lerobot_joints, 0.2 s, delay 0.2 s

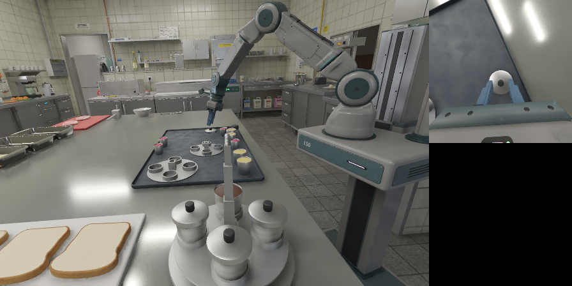R joints 49 45 -13 91 28 32 -43, 413 -513 907, 23 -16 -96, -59 -81 0, 32. Torso joints 546. Camera 728 522 1170, -29 -90 -33, -95 32 -5
{"j1.pos": 48.9, "j2.pos": 44.7, "j3.pos": -12.7, "j4.pos": 91.2, "j5.pos": 28.4, "j6.pos": 32.4, "j7.pos": -43.4, "grip.pos": 29, "t1.pos": 545.6}

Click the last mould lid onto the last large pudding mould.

{"j1.pos": 49.8, "j2.pos": 46.8, "j3.pos": -11.3, "j4.pos": 91.6, "j5.pos": 29.3, "j6.pos": 29.6, "j7.pos": -44.5, "grip.pos": 29, "t1.pos": 545.6}
